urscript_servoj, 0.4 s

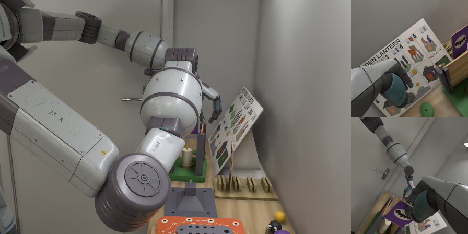R joints 58 23 -53 114 58 -55 1, 576 186 1142, 16 41 -90, 31 84 44, 0, tips 22 48 152, 30 67 154, 6 68 154. L joints 97 66 -107 87 89 -34 2, 737 462 990, 0 0 -100, -94 34 0, 16, tips 21 -39 153, 30 -76 155, 6 -76 155. Torso joints 562. Base. Camera 335 -972 1414, 17 95 -27, 98 -17 2
servoj([1.0135, 0.4092, -0.9291, 1.9971, 1.0188, -0.9645, 0.0198]) # right
rq_move(255) # right
set_thumb([0.022, 0.048, 0.152]) # right
set_index([0.030, 0.067, 0.154]) # right
set_middle([0.006, 0.068, 0.154]) # right
servoj([1.6877, 1.1583, -1.8742, 1.5216, 1.5538, -0.5956, 0.0317]) # left
rq_move(220) # left
set_thumb([0.021, -0.039, 0.153]) # left
set_index([0.030, -0.076, 0.155]) # left
set_middle([0.006, -0.076, 0.155]) # left
set_torso([0.562])
set_base([0.000, 0.000, 0.0000])

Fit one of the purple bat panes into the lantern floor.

servoj([1.1778, 0.2844, -1.0106, 1.8726, 1.0319, -1.1965, 0.0922]) # right
set_thumb([0.025, 0.062, 0.147]) # right
set_index([0.030, 0.057, 0.150]) # right
set_middle([0.006, 0.064, 0.152]) # right
servoj([1.6881, 1.1591, -1.8738, 1.5224, 1.5539, -0.5952, 0.0316]) # left
rq_move(219) # left
set_thumb([0.021, -0.039, 0.154]) # left
set_middle([0.006, -0.077, 0.155]) # left
set_base([0.000, 0.000, -0.0003])
